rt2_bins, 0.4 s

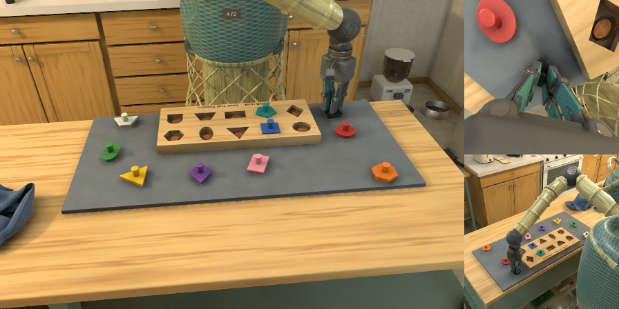R 477 299 47, 0 0 -100, -69 -73 0, 14. Base. Camera 1520 51 645, -80 -4 -60, -3 100 -2

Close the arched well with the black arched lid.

0 129 121 148 128 128 109 232 128 128 128
